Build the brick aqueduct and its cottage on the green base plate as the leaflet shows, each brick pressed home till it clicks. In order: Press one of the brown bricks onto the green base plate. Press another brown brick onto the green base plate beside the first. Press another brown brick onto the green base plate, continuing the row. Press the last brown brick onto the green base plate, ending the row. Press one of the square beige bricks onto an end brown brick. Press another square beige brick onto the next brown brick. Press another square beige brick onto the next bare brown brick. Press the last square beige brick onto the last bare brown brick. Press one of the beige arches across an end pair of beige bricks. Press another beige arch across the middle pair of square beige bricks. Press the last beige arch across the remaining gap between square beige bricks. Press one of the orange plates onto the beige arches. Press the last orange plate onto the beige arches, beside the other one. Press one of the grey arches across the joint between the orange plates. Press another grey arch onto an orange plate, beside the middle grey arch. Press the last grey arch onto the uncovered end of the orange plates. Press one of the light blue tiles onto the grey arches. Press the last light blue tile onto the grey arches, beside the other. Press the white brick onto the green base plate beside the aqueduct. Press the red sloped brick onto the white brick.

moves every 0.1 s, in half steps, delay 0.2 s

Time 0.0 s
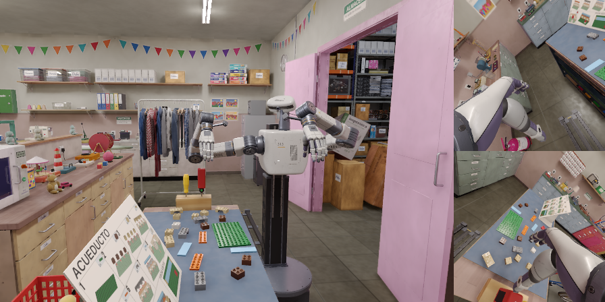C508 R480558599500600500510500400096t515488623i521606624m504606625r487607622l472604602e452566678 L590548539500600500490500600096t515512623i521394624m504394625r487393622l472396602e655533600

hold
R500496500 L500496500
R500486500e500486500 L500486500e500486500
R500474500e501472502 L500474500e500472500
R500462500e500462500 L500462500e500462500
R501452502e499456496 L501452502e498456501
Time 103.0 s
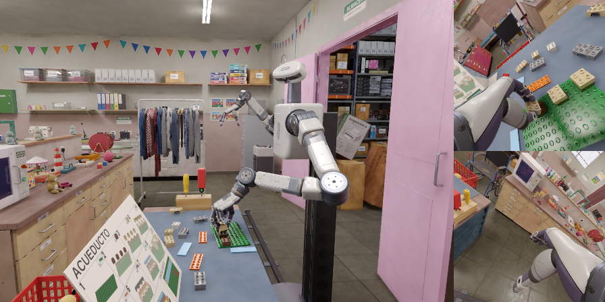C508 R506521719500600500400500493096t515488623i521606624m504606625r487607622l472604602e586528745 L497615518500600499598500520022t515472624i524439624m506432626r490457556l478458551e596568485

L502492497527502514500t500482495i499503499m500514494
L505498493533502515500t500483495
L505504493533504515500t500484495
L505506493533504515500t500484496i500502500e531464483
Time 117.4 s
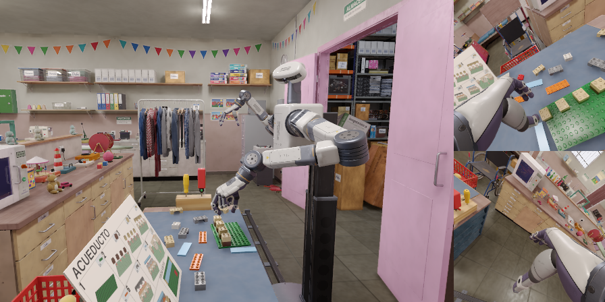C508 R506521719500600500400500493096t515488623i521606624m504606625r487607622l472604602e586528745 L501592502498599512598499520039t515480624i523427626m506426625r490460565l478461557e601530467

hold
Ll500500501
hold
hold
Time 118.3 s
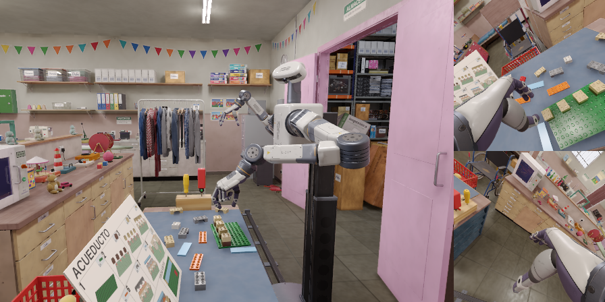C508 R506521719500600500400500493096t515488623i521606624m504606625r487607622l472604602e586528745 L501589502499599511598499519039t515480624i523427626m507426625r490460566l479461559e602532468

L506516526498510496500e500562522
L503516538498514496500e492570526
L498514549498518496500e482576529
L493510560499522497500e472578534
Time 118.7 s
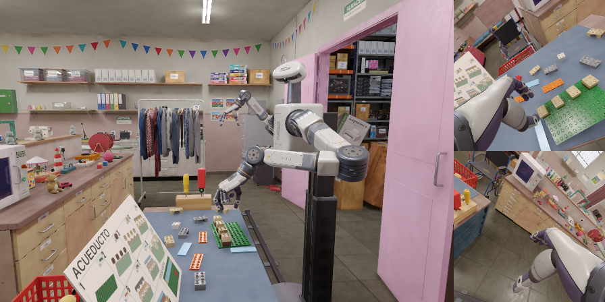C508 R506521719500600500400500493096t515488623i521606624m504606625r487607622l472604602e586528745 L503591506502600509599497513039t515480624i523427626m507426625r490460566l479461559e603543471

L486502573498526499500e460578538
L482496580497530501500e450572541
L478490585498532503500e442566543
L478482585498532503500e437558542
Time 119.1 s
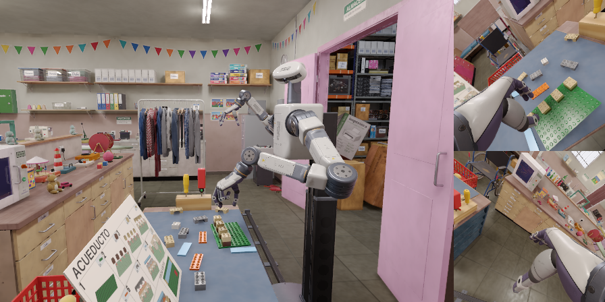C508 R506521719500600500400500493096t515488623i521606624m504606625r487607622l472604602e586528745 L501593520505600507600495496039t515480624i523427626m507426625r490460566l479461559e597559478

L481478581497530505500e436548541
L483476571495528507500e439536536
L485478560495526507500e447528532
L488480545497520505500e457518524
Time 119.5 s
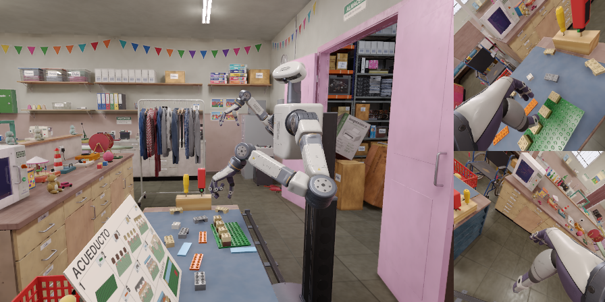C508 R506521719500600500400500493096t515488623i521606624m504606625r487607622l472604602e586528745 L497589537503600503596498473039t515480624i523427626m507426625r490460566l479461559e584572487

L493484532498514503500e469510517
L498492518499508502500
hold
L500500500
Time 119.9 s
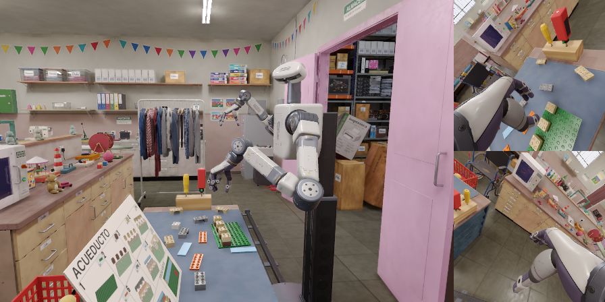C508 R506521719500600500400500493096t515488623i521606624m504606625r487607622l472604602e586528745 L495585546500600500592500460039t515480624i523427626m507426625r490460566l479461559e575576492

hold
hold
L500510522t500508500i500491500m500492500
L499522548t500517500i500482500m500483500
L501532573t500516500
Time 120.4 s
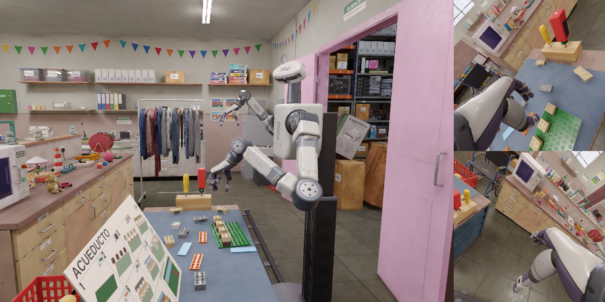C508 R506521719500600500400500493096t515488623i521606624m504606625r487607622l472604602e586528745 L495585546500600500592500460039t515480624i523427626m507426625r490460566l479461559e574577493

L501540588
L499544597
L500544599
L501544598
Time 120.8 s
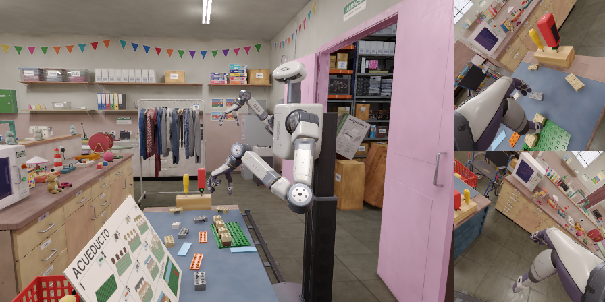C508 R506521719500600500400500493096t515488623i521606624m504606625r487607622l472604602e586528745 L495593562500600500592500460073t515497624i523409626m507409625r490460566l479461559e570583501

L501546598
L502550593
L502554586
L501558566
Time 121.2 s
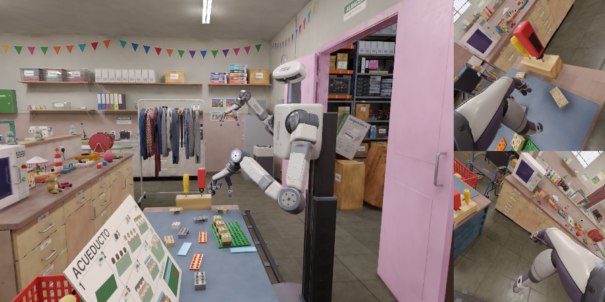C508 R506521719500600500400500493096t515488623i521606624m504606625r487607622l472604602e586528745 L495603583500600500592500460074t515498624i523409626m507409625r490460566l479461559e567590517

L499558543
L500550522
L500536507
L500518500
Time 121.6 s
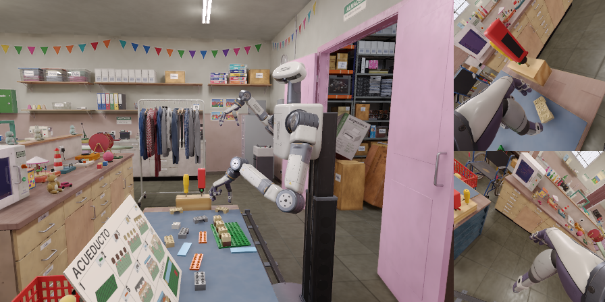C508 R506521719500600500400500493096t515488623i521606624m504606625r487607622l472604602e586528745 L495615596500600500592500460074t515498624i523409626m507409625r490460566l479461559e568594527

hold
hold
hold
L501516498
L501530498t500498500i500499500
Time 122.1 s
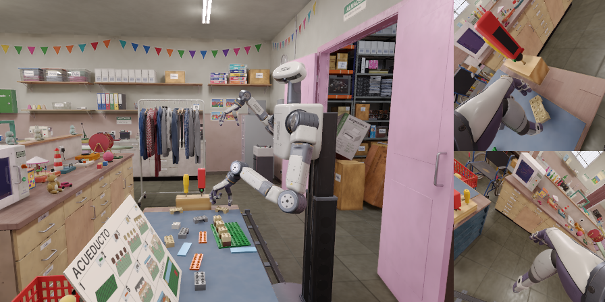C508 R506521719500600500400500493096t515488623i521606624m504606625r487607622l472604602e586528745 L495618596500600500592500460074t515498624i523409626m507409625r490460566l479461559e570594527

L501536498t500494500i500501500m500503500
L500530500t500498500i500502500m500501500
L500518500t500495500m500503500
Lt500502500m499500500
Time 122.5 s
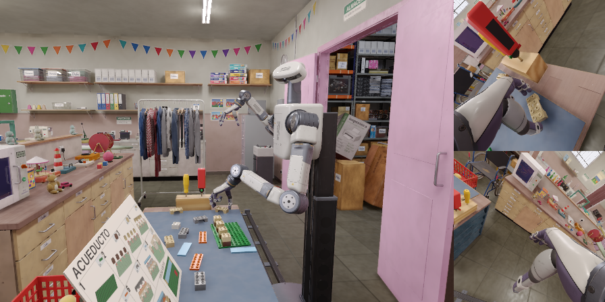C508 R506521719500600500400500493096t515488623i521606624m504606625r487607622l472604602e586528745 L495623596500600500592500460072t515496624i523409626m507410625r490460566l479461559e571595527

hold
L500500500t500495500i500504500m500505500
Lt500495500
Lt500495500i500504500
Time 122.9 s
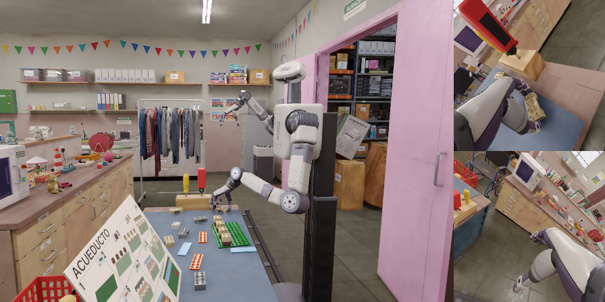C508 R506521719500600500400500493096t515488623i521606624m504606625r487607622l472604602e586528745 L495625596500600500592500460069t515495624i523411626m506411625r490460566l479461559e572595527

Lt500501500i500504500m500500501
Li500504500
Lt500497500i501500500m500502500
Lt501488500i500502500m500505499r500500498l500500499
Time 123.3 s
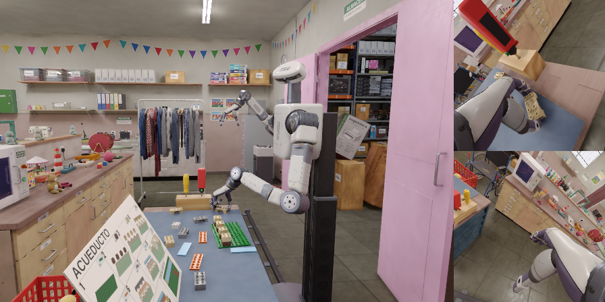C508 R506521719500600500400500493096t515488623i521606624m504606625r487607622l472604602e586528745 L495625596500600500592500460062t515492624i523415626m506414626r490460566l479461559e572595527

Lt501480498i499506499m500508498r500500497l501500497
Lt501480498i499508499m500509498
Lt501480497i499510499m500511498r500500497l501499497
Lt501481498r500500497l501500497
Ll500500498
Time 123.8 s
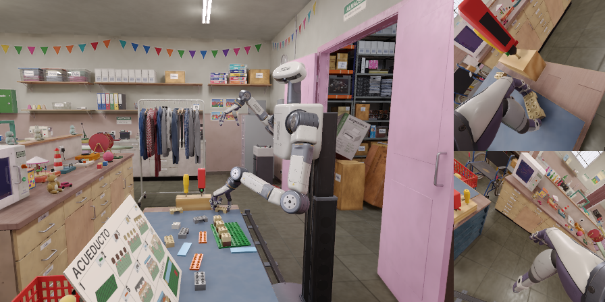C508 R506521719500600500400500493096t515488623i521606624m504606625r487607622l472604602e586528745 L495625596500600500592500460059t515489624i523415625m506415625r490460563l479461557e572595527

Lr500500497l500500498
L500498500
L499480497498502499500r500499497l500499498
L500460490498508499500
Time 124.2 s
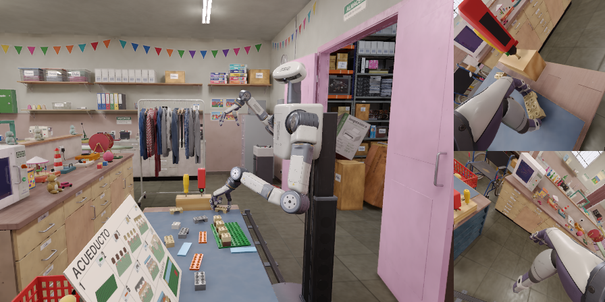C508 R506521719500600500400500493096t515488623i521606624m504606625r487607622l472604602e586528745 L495625596500600500592500460059t516489624i523415625m507416625r490460560l479461554e572595527

L498458467499518502500
L498464443500528500500r499499499l500499499
L496470427501534498500
L497472420500538500500
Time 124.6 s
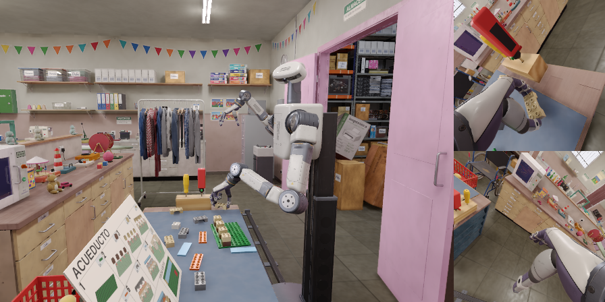C508 R506521720500600500400500493096t515488623i521606624m504606625r487607622l472604602e586528745 L495619593500600499589500454059t516489624i523415625m507416625r491459557l479460552e570593523

L496474417500540500500t500481498r500499499l500499499
L496474417499540497500
L496474417499538497500
L495474419501538498500
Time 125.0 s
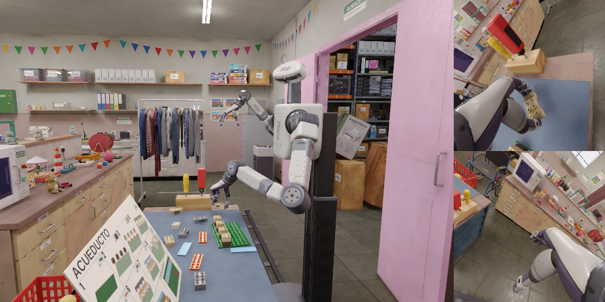C508 R506521719500600500400500493096t515488623i521606624m504606625r487607622l472604602e586528745 L494613577500600499573500432059t515489624i523416625m507416625r490458557l478459551e567583503

L496474417501538498500
L496474417500538500500
L498480418500538500500
L498490426501536498500
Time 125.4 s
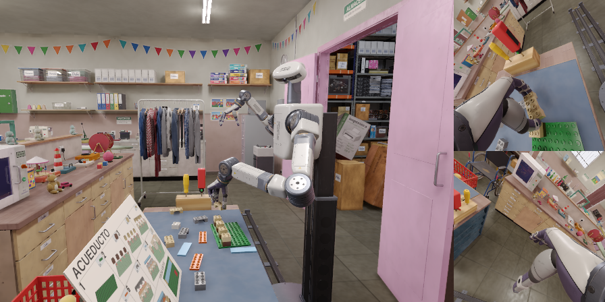C508 R506521719500600500400500493096t515488623i521606624m504606625r487607622l472604602e586528745 L493607559500600499551499414059t515489624i523416625m507416625r490458556l478458551e567569488

L497506440499532497500
L498522457498526499500
L499532477500516500500
L501532491
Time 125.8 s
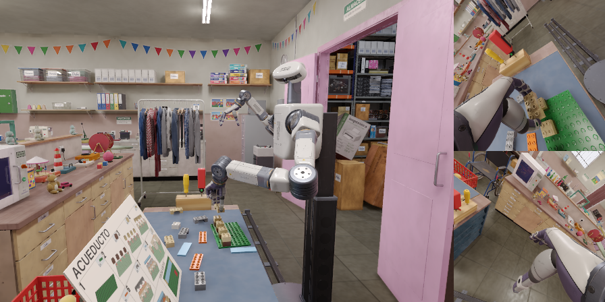C508 R506521719500600500400500493096t515488623i521606624m504606625r487607622l472604602e586528745 L492605543500600499527499404059t515489624i523416625m507416625r490458556l478458551e567561481

L500522500498502499500
L500510500
hold
L500502500
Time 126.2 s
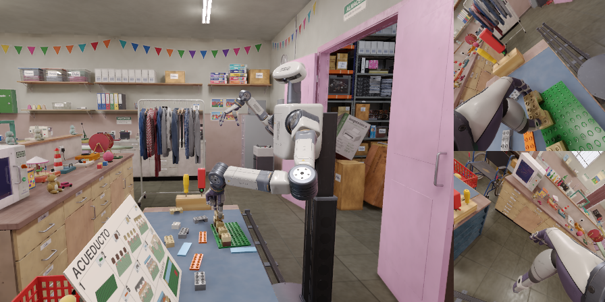C508 R506521719500600500400500493096t515488623i521606624m504606625r487607622l472604602e586528745 L492611540500600499520499402059t515489624i523416625m507416625r490458556l478458551e567562481

hold
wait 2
L499502504
L498506506501498503500
L498506503
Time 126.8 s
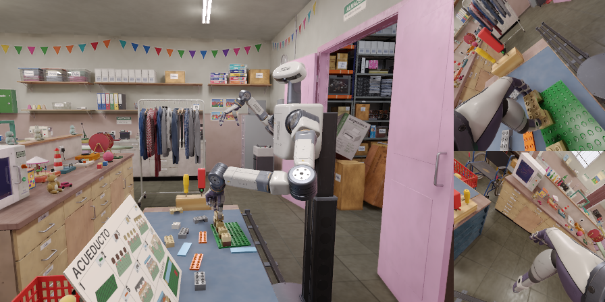C508 R506521719500600500400500493096t515488623i521606624m504606625r487607622l472604602e586528745 L492612540501600498520498402059t515489624i523416625m507416625r490458556l478458551e567562482

L500504500
L500504500
L500508500
L500510500
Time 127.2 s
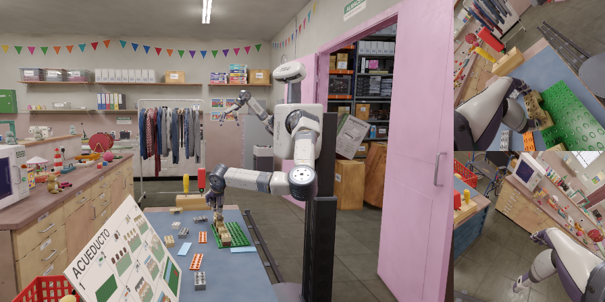C508 R506521719500600500400500493096t515488623i521606624m504606625r487607622l472604602e586528745 L492613541499600498521498402059t515489624i523416625m507416625r490458556l478458551e567563482

L500510500
Lt502480498
hold
hold
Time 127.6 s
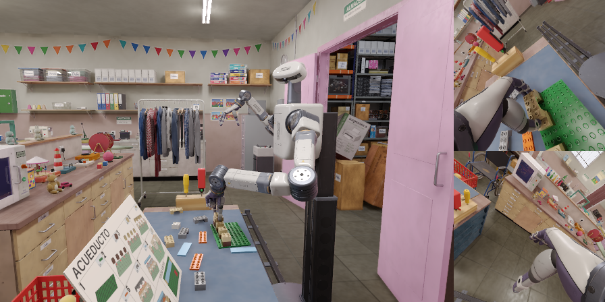C508 R506521719500600500400500493096t515488623i521606624m504606625r487607622l472604602e586528745 L492614541499600498521499402059t515489624i523416625m507416625r490458556l478458551e567563482

L500514500t502476496i499511500m499512498
L500520500t503466493i499517499m499517497
L502520501t503464492m499518497r500499500
L500518500t503463491i499518498
hold
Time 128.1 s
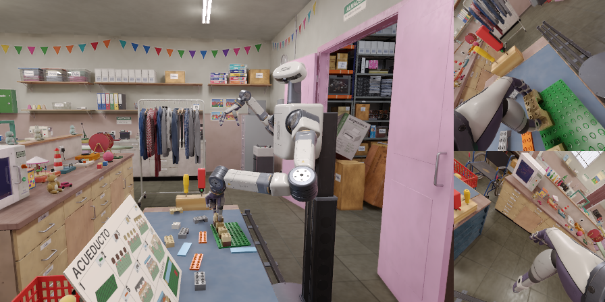C508 R506521719500600500400500493096t515488623i521606624m504606625r487607622l472604602e586528745 L492615541499600499521499402058t515489624i524417625m506416625r490458556l478458551e567564483

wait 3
L501510498t502472495i499513499m500513497
L501502498t500490500i500504500m500505500
L500502500t500501500i500499500m500499500
L500500500t500503500i500497500m500497500
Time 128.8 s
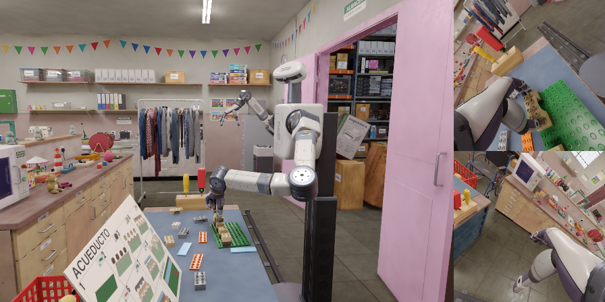C508 R507521719500600500400500493096t515488623i521606624m504606625r487607622l472604602e586528745 L492615541499600499521499402058t515490624i524417625m506417625r490457556l478458551e567564483

L500484500t500504500i500495500m500495500
L496468502t500492500i499503500m500503500r500503510l501503509
L480468518500498500500t501478498i499511500m500511499r500503508l501502507
L462478534500496500500t502465494i499518499m499517497r500501503l500501503
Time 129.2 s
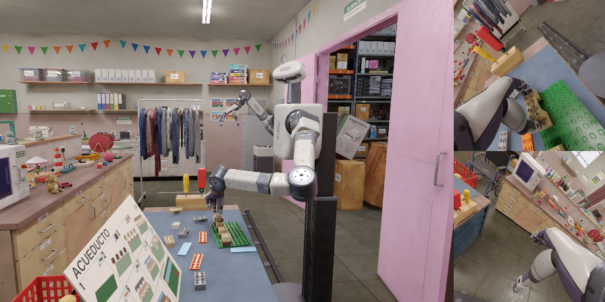C508 R506521719500600500400500493096t515488623i521606624m504606625r487607622l472604602e586528745 L492613541499600498521499402064t515493624i524414625m507414625r490457556l478458551e567563482

L444490554501496498500t500497500i500505500m500505500r500500503l500500503
L430496564501494498500t499502501i500502500m500502501r500500502l500501502
L424498569500494500500t499515503i501497501m500498502r500500502l500500502
L423498571500494500500t499507501r500500501l500500501
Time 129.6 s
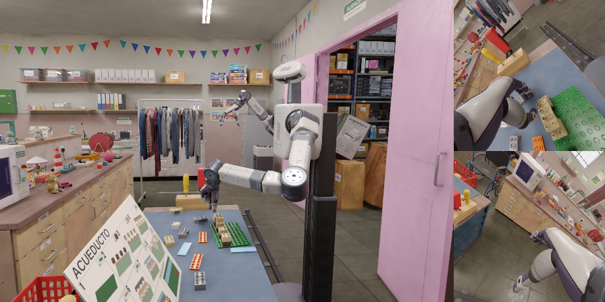C508 R506521719500600500400500493096t515488623i521606624m504606625r487607622l472604602e586528745 L485608548500600499523499403025t516467621i523428625m506427623r490459563l478460557e559565487

L425500570502494501500
L424498572501494503500
L424498572501494503500
L423498571502494501500
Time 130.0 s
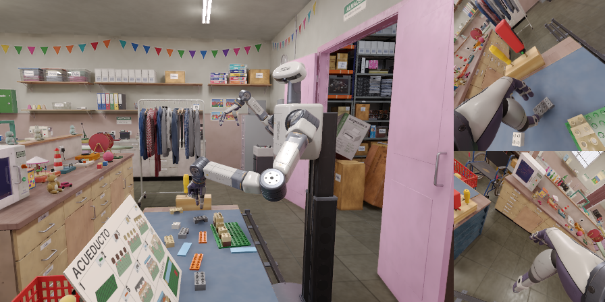C508 R506521719500600500400500493096t515488623i521606624m504606625r487607622l472604602e586528745 L468608563501600499527499404041t515481624i524424626m506425625r490460566l478461560e543569501

L424500569500494500500
L425500570500494500500
L429506565501494503500
L436514558501494503500
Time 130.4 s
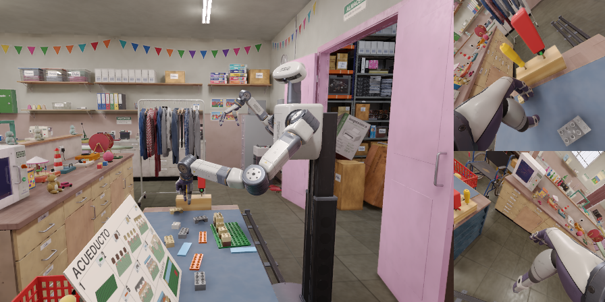C508 R506521719500600500400500493096t515488623i521606624m504606625r487607622l472604602e586528745 L452608578501600500531500405042t515481624i524424626m506425625r490460566l478461560e528568517

L450528545
L466538532502496501500
L483538515
L495532504
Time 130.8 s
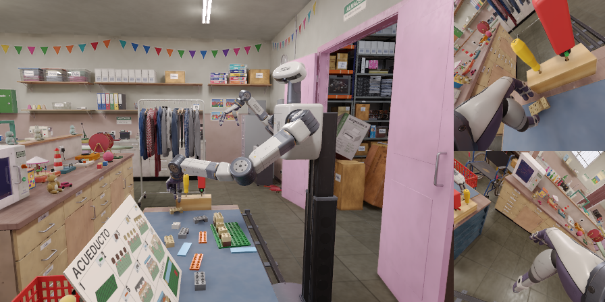C508 R506521719500600500400500493096t515488623i521606624m504606625r487607622l472604602e586528745 L438611590500600500535500406042t515481624i524424626m506425625r490460566l478461560e518563533

L500518500
hold
hold
L498518499
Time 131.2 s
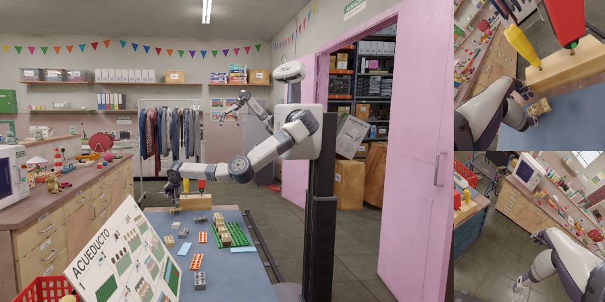C508 R506521719500600500400500493096t515488623i521606624m504606625r487607622l472604602e586528745 L436617593500600501536501407042t515481624i524424626m506425625r490460566l478461560e517563538

L498534499497500501500
L499538502
L499532502
L500520500
